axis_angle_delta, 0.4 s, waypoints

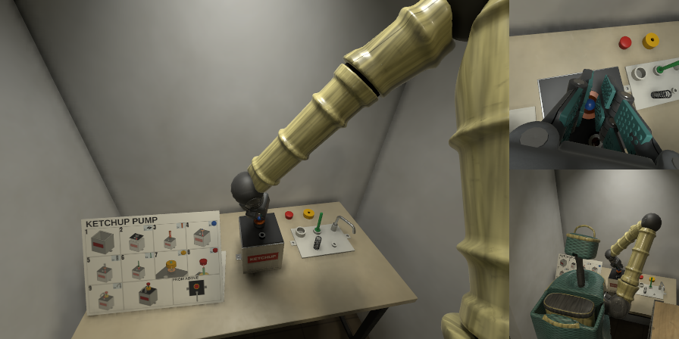R 641 -109 211, 49 -24 -84, -44 -90 0, 15. Camera 139 -14 694, 85 -13 -51, -15 -99 0

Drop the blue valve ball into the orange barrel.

position: 0.0 0.0 0.0; gripper: 4.3
